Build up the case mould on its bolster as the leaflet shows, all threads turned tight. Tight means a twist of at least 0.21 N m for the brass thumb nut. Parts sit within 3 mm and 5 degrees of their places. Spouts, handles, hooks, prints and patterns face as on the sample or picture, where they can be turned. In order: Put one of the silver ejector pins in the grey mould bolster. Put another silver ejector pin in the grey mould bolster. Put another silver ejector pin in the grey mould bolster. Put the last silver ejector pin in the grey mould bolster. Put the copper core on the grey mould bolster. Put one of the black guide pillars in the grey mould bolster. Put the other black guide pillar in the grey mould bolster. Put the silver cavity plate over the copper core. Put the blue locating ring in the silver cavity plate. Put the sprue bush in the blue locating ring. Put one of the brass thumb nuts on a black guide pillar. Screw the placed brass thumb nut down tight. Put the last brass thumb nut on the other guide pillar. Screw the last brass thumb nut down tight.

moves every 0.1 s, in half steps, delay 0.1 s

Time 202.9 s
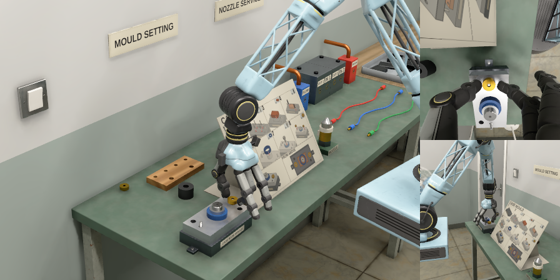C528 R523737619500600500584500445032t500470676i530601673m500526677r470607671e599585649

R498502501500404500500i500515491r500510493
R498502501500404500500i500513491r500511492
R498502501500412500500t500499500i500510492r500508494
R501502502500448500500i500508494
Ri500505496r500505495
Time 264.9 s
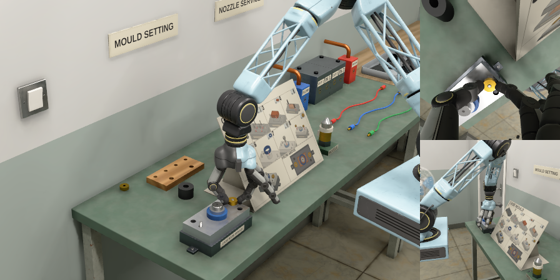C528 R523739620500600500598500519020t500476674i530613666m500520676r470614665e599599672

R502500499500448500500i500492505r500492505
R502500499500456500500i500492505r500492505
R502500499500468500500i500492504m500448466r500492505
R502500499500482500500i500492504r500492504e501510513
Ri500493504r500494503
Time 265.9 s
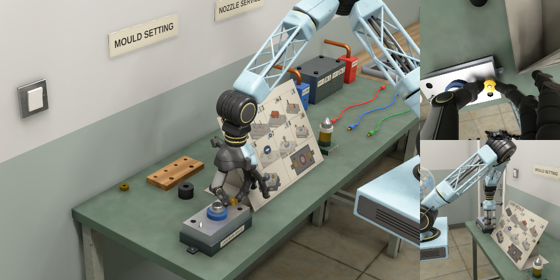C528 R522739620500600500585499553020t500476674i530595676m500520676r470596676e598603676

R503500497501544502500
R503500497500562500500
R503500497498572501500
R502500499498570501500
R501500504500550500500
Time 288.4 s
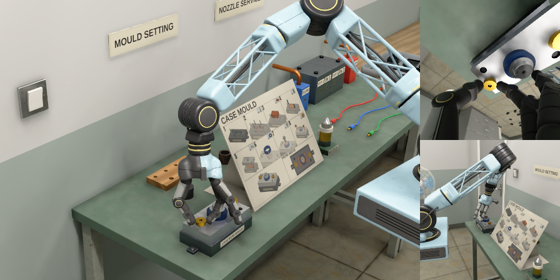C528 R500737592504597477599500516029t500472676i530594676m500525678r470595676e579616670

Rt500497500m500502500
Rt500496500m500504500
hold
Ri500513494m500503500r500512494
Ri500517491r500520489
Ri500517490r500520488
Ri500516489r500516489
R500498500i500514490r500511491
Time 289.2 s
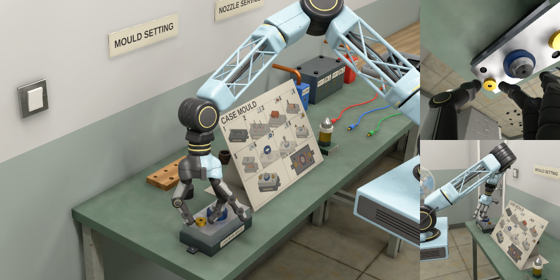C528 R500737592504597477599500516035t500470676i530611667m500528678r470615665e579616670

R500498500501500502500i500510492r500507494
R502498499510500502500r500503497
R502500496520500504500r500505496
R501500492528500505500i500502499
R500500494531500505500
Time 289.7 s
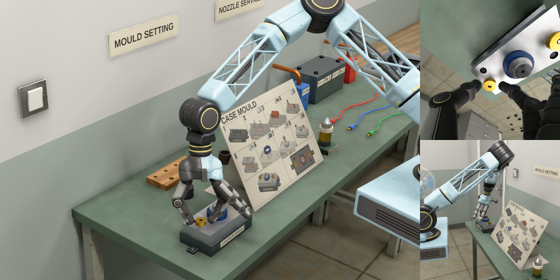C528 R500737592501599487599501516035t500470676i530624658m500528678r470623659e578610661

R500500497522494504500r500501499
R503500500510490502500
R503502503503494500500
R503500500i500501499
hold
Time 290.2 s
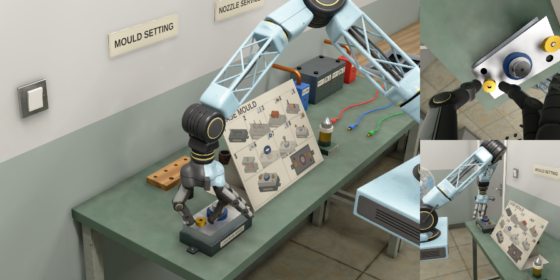C528 R500738592499600500598501521035t500470676i530624658m500528678r470625657e577607655

hold
Rt500501500m500498500
R500502500t500505500m500495500
R500502500500502500500
Rm500496500
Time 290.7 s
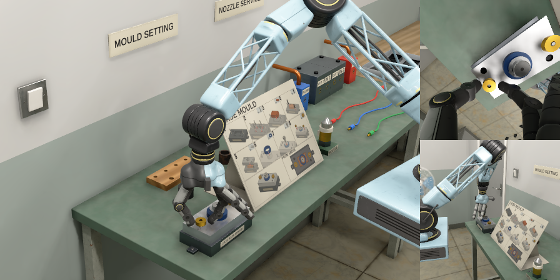C528 R500738592499600500598501521030t500472676i530623658m500525678r470625657e576607655

R502498499500506500500t500503499i500501499m500494498r500499501
R503498500500512500500t500514495i500498501m500479491r500496504
R503500500500528500500t500517493i500494505m500475489r500493506
R500498500500546500500t500519492i500492507m500474488r500491507
R500498500500568500500t500522491i500493505m500471486r500490507
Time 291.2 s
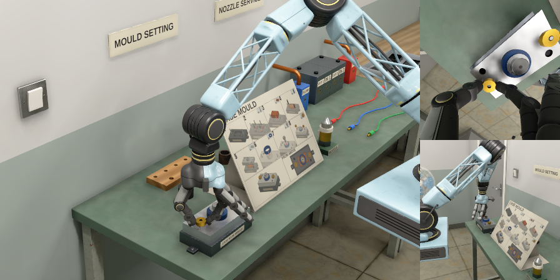C528 R500738592499600500600501505022t500474675i530616664m500520676r470618662e577604652

R500498500500586500500t500527488i500495504m500462480r500494505
R502496499500592500500t500530486i500495503m500457476r500498501
R500496500500594500500i500494504m500458476
R500496500500594500500t500531485m500458476r500499501
R500496500500594500500t500530486i500495503m500459477r500495503
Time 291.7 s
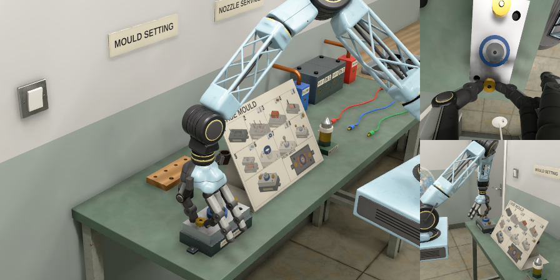C528 R500738591500600500572500430021t500475675i530607670m500520676r470608670e578597640

R499496498501594502500t500529487m500460479
R499496498501594502500r500498501
R499496498500596500500t500528488i500498501m500461480r500498501
R500496500500598500500t500527488i500498501m500462480r500497501
R497496500500598500500t500526489i500498501m500463481
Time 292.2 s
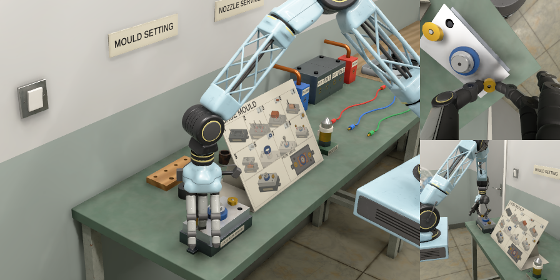C528 R500738591500600500489500401021t500476675i530603673m500520676r470604673e579592627

R497496500500598500500i500498501r500497502
R498496501500598500500t500525489i500498501m500464482r500495502
R498496501501596502500i500498501m500465482r500496502
R497496500501596502500t500525490i500498501m500465483r500498501
R498496501500598500500r500498501
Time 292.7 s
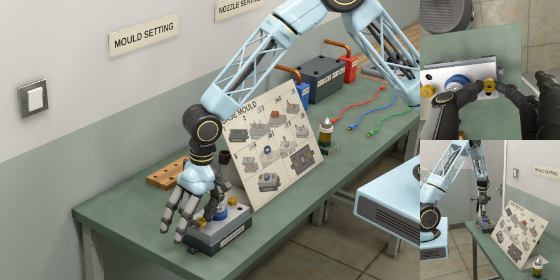C528 R500739592500600500414500449021t500475675i530600674m500520676r470597676e580589614

R498496501500598500500
R498496501500598500500t500524490i500499500m500467484r500499500
R498496501500598500500t500523491m500469486r500499500
R498496501500598500500t500522491i500498500m500470486r500499500
R500496500500600500500i500497501
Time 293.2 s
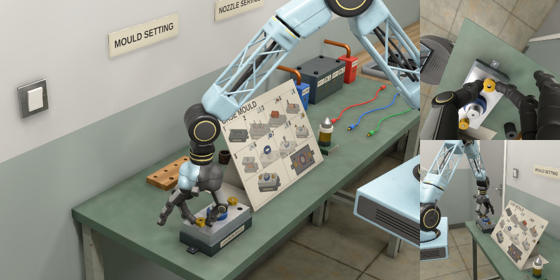C528 R500739592501600500408501538021t500475675i530598675m500519677r470595676e581587603

R500496500500600500500t500521492i500497501m500472488
R500496500500600500500t500520492m500473488
R500496500500598500500t500519493m500474489
R500496500500596500500t500518493m500475489
R500496500500572500500m500476490
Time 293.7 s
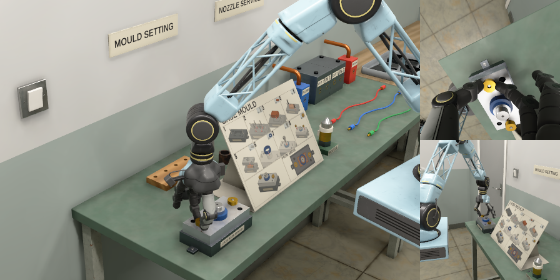C528 R500738592500600499477501597022t500475675i530595676m500520677r470594676e582587591

R500498500500532500500t500516494m500477490
Rm500478490
Rt500515494m500479491
Rt500514495m500480492
Rt500507498m500490497
R500496500500496500500t500499500m500499500
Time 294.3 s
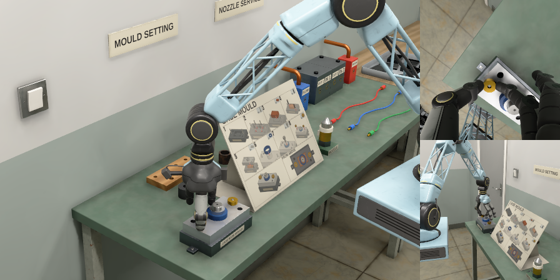C528 R500738592500600500500500600022t500475675i530595676m500521678r470594676e582587589

R500494500500486500500m500501500
R501492502500474500500t500499500
R501494502500452500500t500499500m500500499
R500498500500424500500t500498500
R498500501500406500500t500496500m500503500
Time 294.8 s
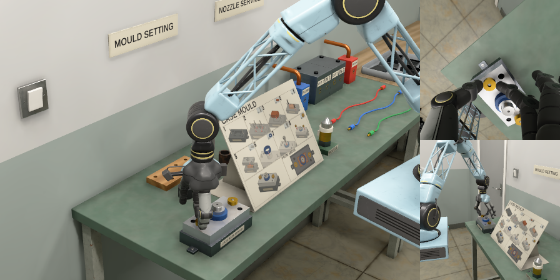C528 R500737592500600500464500593027t500473675i530595676m500523678r470594676e582586594

R500500500502402499500m500503500
R500498500502402499500t500498500i500504498r500504498
R500498500500402500500i500515492m500503500r500516492
R500500500500404500500i500520489r500517491
R502500499500404500500i500519488r500516490
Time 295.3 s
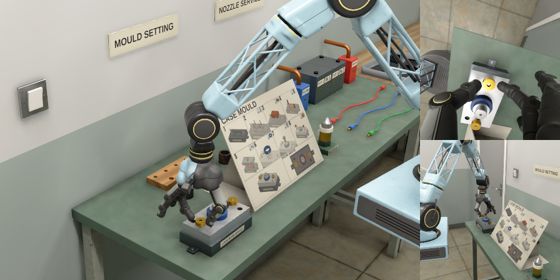C528 R499737592500600500404500527034t500470675i530608669m500527678r470607670e581587605

R502500499499402498500i500514490r500514490
R501500502499402498500i500510492r500512490
R501500502500404500500r500508493
R502500499500404500500r500503497
R502500499500402500500i500502498r500503497
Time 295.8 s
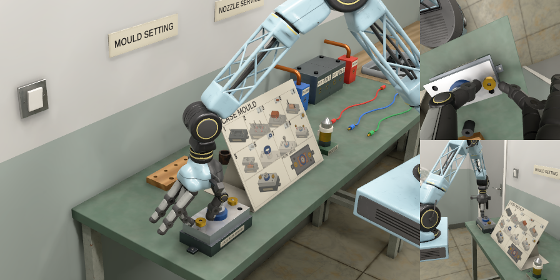C528 R500737591500600500421500439034t500470675i530623658m500528678r470619662e581588617

R500500500500402500500r500503497
R502500499500404500500
R503500500500404500500r500506495
R503500500500404500500r500507494
R503500500500402500500r500507493
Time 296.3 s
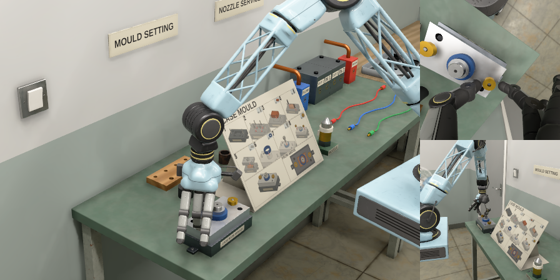C528 R500737591500600500501500400034t500470675i530625657m500528678r470622660e580592629

R503500500502402499500r500503497
R501502502500404500500r500502498
R501502502500406500500
R501502502500406500500r500504496
R501502502500406500500
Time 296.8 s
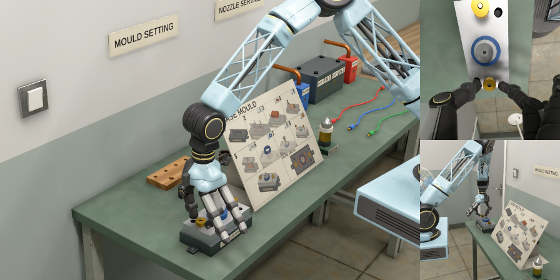C528 R500737591499600500580501440034t500470675i530625657m500528678r470622659e578598642

R501504502500408500500
R501504502500420500500r500504496e493532546
R500502500500454500500
R500500500500486500500
hold
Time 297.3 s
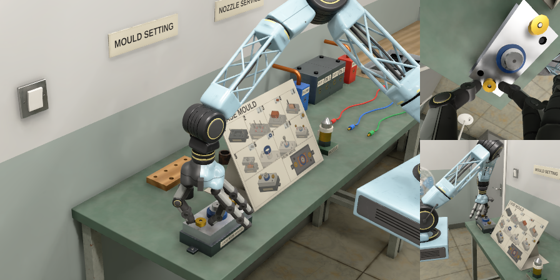C528 R500738592499600500600501492034t500470675i530625657m500528678r470622660e577603651

hold
R501502502t500502500m500498500r500503497
R503504500t500504500m500496500
R502502499500502500500
R500500500500504500500t500504500m500496500
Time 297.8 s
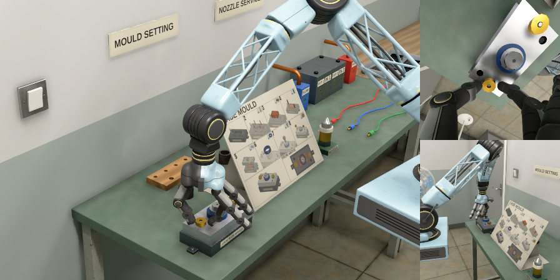C528 R500738592499600500600501491029t500472676i530625657m500525678r470621660e577603650

R500500500500506500500t500503499i500499501m500495498r500503497
R502500499500512500500t500515495i500494505m500477491r500500499
R502500499500528500500t500528487i500493506m500460478r500497502
R502498499500546500500t500534483i500492506m500454472r500495504
R500498500500570500500t500532485i500492506m500457475r500495504
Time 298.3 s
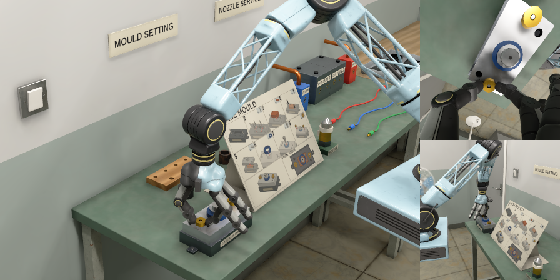C528 R500738591499600500595501470021t500475675i530618662m500519676r470614666e577601647

R502498499500588500500i500492506r500496503
R502496499500594500500t500531486i500492505m500458477r500497502
R500498500500594500500t500530486i500492505m500459477
R500498500500596500500t500530487i500492505m500460478r500498501
R500496500500596500500t500529487i500492505r500498501
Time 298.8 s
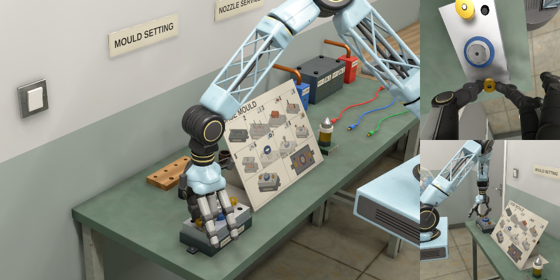C528 R500738591500600500538500408021t500476674i530606670m500519676r470609670e578595635

R500498500500596500500i500492505m500461479r500497502
R500498500501598502500t500528488i500493504r500496502
R500496500501600502500
R500498500500600500500t500527488m500462480
R500498500500600500500m500463481r500496502
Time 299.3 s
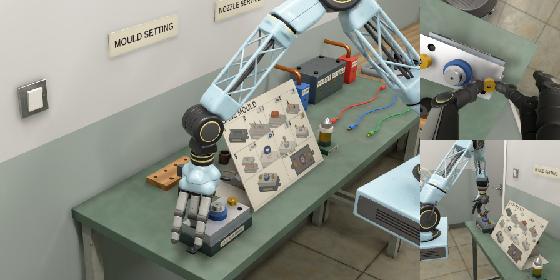C528 R500739591500600500449500414021t500476675i530597676m500520676r470604672e579590622

R500496500500600500500t500526489i500499500r500495502
R500498500500598500500r500495502
R500498500500598500500i500499500m500464481r500496502
R500498500500600500500t500525489i500498500m500464482r500496502
R500498500500600500500
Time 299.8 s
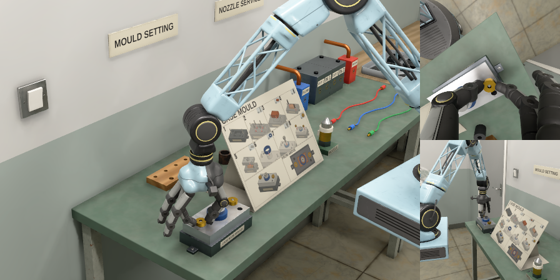C528 R500739592501600500400501491021t500476675i530595676m500520676r470597675e580588610

R500498500500600500500
R500498500500600500500
R500498500500600500500
R500498500500600500500t500525490m500465483
R500498500500598500500
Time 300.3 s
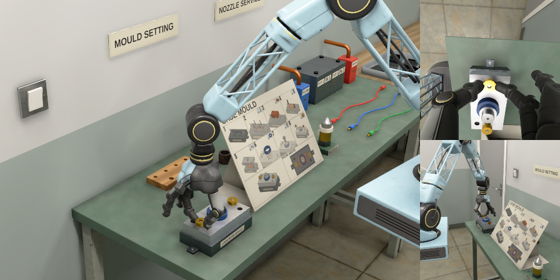C528 R500739592500600499435501576021t500475675i530594676m500520676r470595676e581587598

R500498500500598500500
R500498500500600500500t500524490m500466483
R500498500500574500500t500523491m500467484
R500498500500532500500t500522491m500468485
Rt500521492m500469486
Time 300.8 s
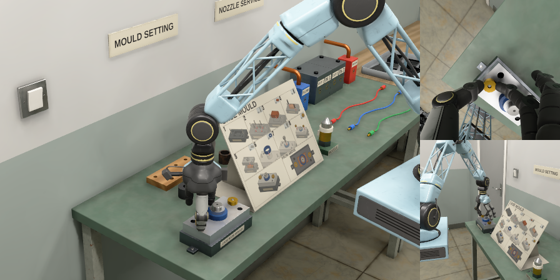C528 R500739592500600500501500600021t500476675i530594676m500520677r470595676e582587589

R500498500500500500500m500470486
Rt500520492m500471487
Rt500519493m500473488
R500498500500496500500t500509497m500486495
R500498500500494500500t500499500m500499500
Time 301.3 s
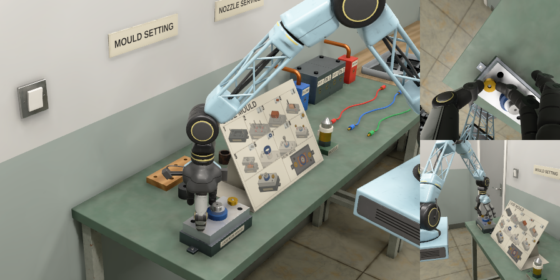C528 R500739592500600500501500600022t500475675i530594676m500520677r470595676e582587589

R500496500500486500500m500501500
R500492500499476498500
R500492500499450498500t500499500
R498496501500420500500t500498500i500504498m500501500r500504498
R498500501500404500500t500497500m500503500
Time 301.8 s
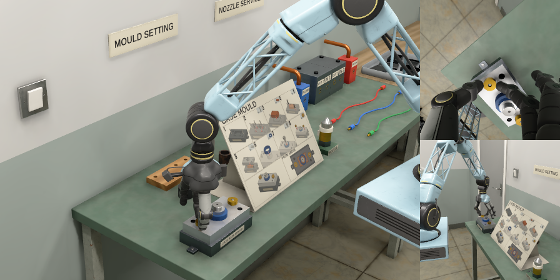C528 R500737592500600500463500593027t500473675i530595676m500523677r470596676e582586594

R500500500500398500500t500497500
R500500500500398500500i500503499r500503499
R500498500500398500500t500499500i500512494m500502500r500514492
R500500500500398500500i500515491r500516490
R502500499500400500500i500516490m500502500r500516489
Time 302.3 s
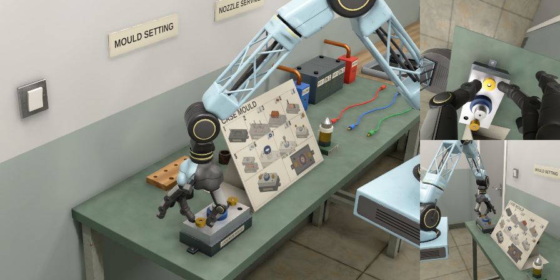C528 R500737592500600500403500523033t500471675i530607670m500527678r470609669e581587606

R502500499500400500500t500499500i500513491r500514490
R502500499500400500500i500509493r500510492
R500500500500400500500i500508494r500506495
R500500500502400499500
R502498499502402499500i500504497
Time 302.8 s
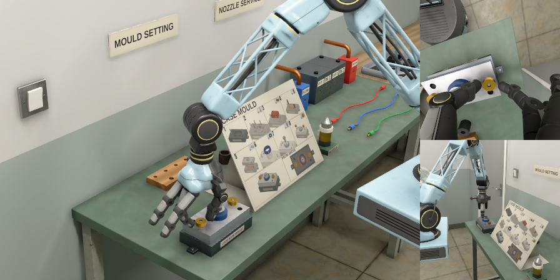C528 R500737591500600501425501434035t500470675i530624658m500528678r470624658e580589618

R502500499500404500500r500501499
R503500500499404498500
R501500502499404498500
R500500500500404500500
R503502500500404500500
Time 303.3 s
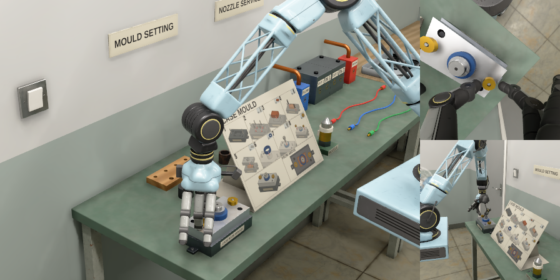C528 R500737591500600501508501400035t500470675i530625657m500528678r470624657e579592630

R503502500500404500500
R501502502500404500500
R501502502500406500500
R501502502500408500500
R501504502500408500500
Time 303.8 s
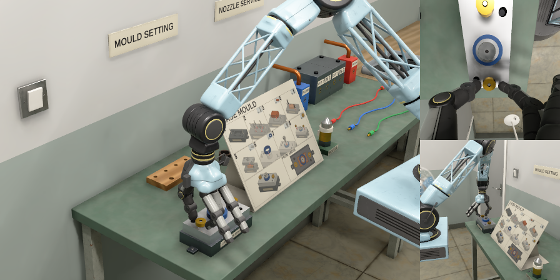C528 R500738591499600500583501444035t500470675i530625657m500528678r470625657e578598643

R501502502500410500500
R500502500500436500500
R500500500500472500500
R502500499
hold
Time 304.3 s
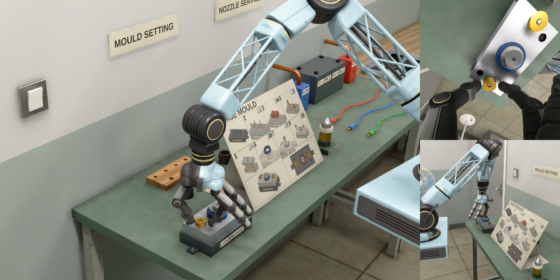C528 R500738591499600500599501488035t500470675i530625657m500528678r470625657e577603649

R501500502
R501500502500502500500t500503500m500497500
R501502502t500504500m500496500
R501502502500502500500
Rt500499500m500496500
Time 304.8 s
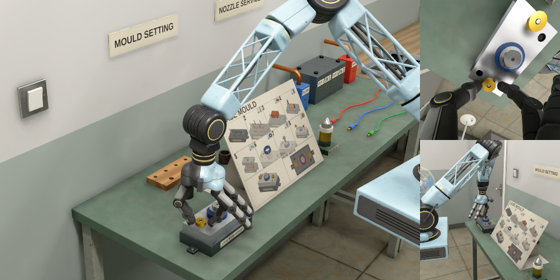C528 R500738591499600500599501487029t500472676i530625657m500525678r470625657e577603649

R500500500500504500500t500505499i500498502m500492498r500498502
R500500500500510500500t500519493i500494505m500473488r500493506
R500500500500524500500t500532485i500493506m500456474r500493506
R500498500500540500500t500536481i500492506m500451468r500492506
R502498499500562500500t500534483i500492506m500453471r500492506
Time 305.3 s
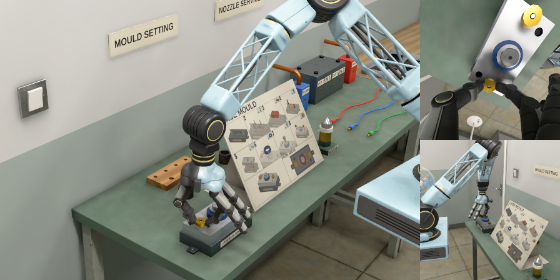C528 R500739591499600500595501469021t500475674i530618663m500520676r470617663e577601646

R502498499500582500500i500492506m500452471r500492506
R502496499500594500500i500492505m500453471r500492505
R500496500500596500500i500492505r500492505
R500496500500594500500t500533484i500492505m500454472r500492505
R500496500500594500500t500532485i500492505m500454473r500492505
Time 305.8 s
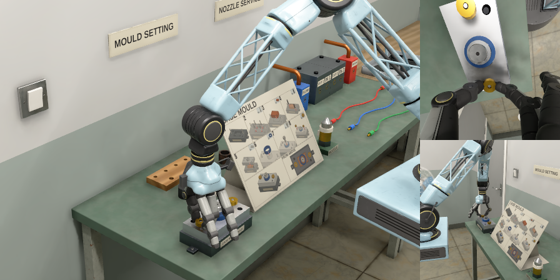C528 R500739591500600500540500409021t500476674i530606671m500520676r470605671e578595635

R500496500501596502500i500492504r500493504
R500496500501596502500
R500496500500598500500m500455474
R500496500500600500500t500531486i500496501m500456474r500498501
R500496500500600500500
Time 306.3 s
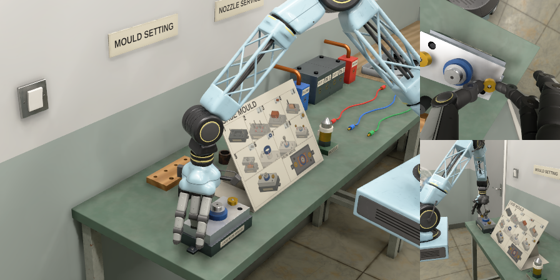C528 R500739591500600500451500413021t500476674i530597675m500520676r470599675e579590622

R500496500500598500500t500530486i500498501m500457475
R500496500500598500500t500529487m500457476r500499500
R500496500500598500500m500458476r500499500
R500496500500598500500m500458477r500499500
R501496502500598500500m500459477r500498501
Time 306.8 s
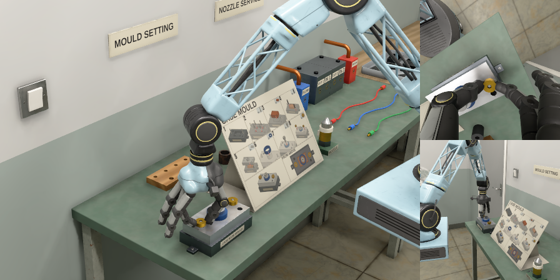C528 R500739592501600500401500487021t500476674i530595676m500520676r470597676e580588610

R500498503500600500500
R501498502500600500500
R501496502500598500500
R501498502502598499500
R501498502500600500500
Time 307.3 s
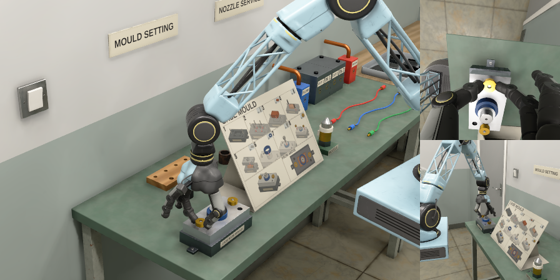C528 R500739592500600500431501573021t500476674i530595676m500520676r470595676e581587598

R501496502500600500500
R501496502500598500500
R501498502500582500500
R501496502500544500500t500528488m500460478
R501496502500512500500
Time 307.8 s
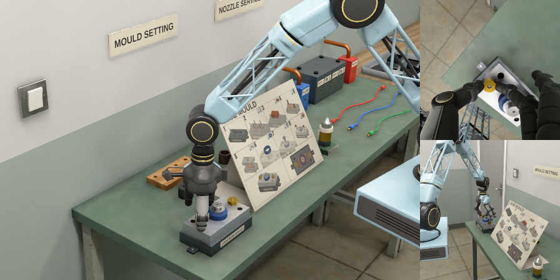C528 R500739592500600500500500600021t500476674i530595676m500520676r470595677e582587588

hold
R501496502500500500500
Rm500461479
Rt500527488
Rt500517494m500475490
R500496500500496500500t500503499m500495499
R500496500500490500500t500499500m500501500
R500492500500480500500
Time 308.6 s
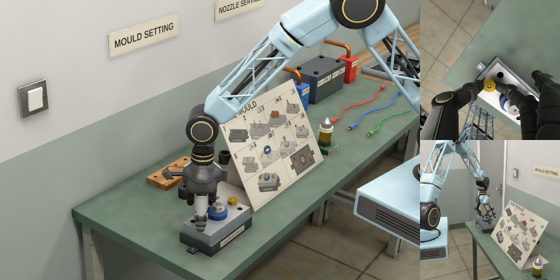C528 R500739592500600500499500600023t500474675i530595676m500521677r470595677e582587589

R500492500500462500500t500500499m500500499
R500494500500432500500t500500499m500500499
R498498501500408500500t500498500m500501500
R498500501500400500500
R500500500500400500500t500498500m500501500
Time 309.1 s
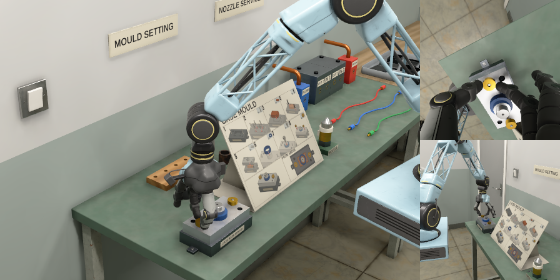C528 R500738592500600500444500583027t500472675i530595676m500523677r470595677e582586597

R500500500500402500500
R502500499499402498500t500499500i500511494m500503500r500511494
R502498499499400498500t500499501i500519489m500504501r500517491
R500498500500400500500i500520488r500517490
R500500500500400500500i500517488r500516489
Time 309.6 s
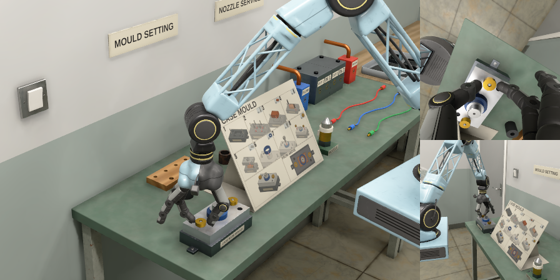C528 R500737592500600500400500503032t500471675i530608669m500526677r470608670e581587609

R502500499500400500500i500511492m500502501r500512491
R502500499500402500500i500508494r500510492
R502500499500402500500i500505496r500506495
R502500499500400500500
R503500500500400500500r500502498
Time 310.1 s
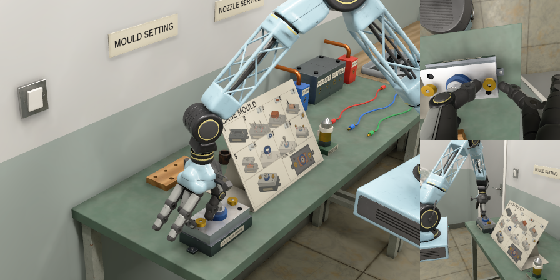C528 R500738591500600500439500421034t500470676i530624658m500528678r470623659e580589621

R503500500500402500500
R501500502502404499500
R501500502502406499500r500503497
R502502499500406500500
R503502500500406500500
